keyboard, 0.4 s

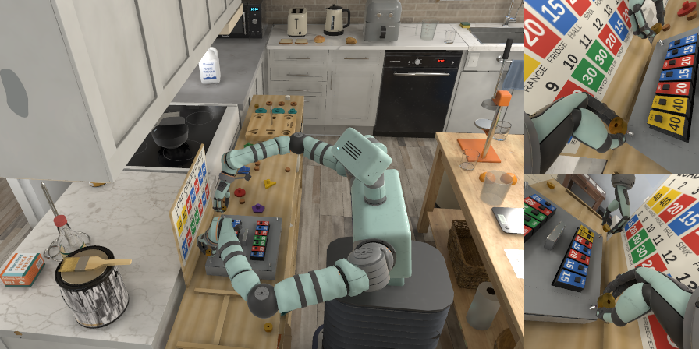R -203 1067 1253, 0 100 0, -61 0 -79, 21, tips 13 22 104, 21 55 105, 5 56 105. L -236 1067 1010, 0 100 0, 80 0 -60, 19, tips 12 -23 104, 18 -57 108, 5 -53 105. Base. Camera 2012, -2 58 81, 100 4 0

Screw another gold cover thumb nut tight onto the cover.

R> a1 f10 s2 x15 L> a1 f9 s3 x15 thumb 1 -1 -1 index 1 -1 0
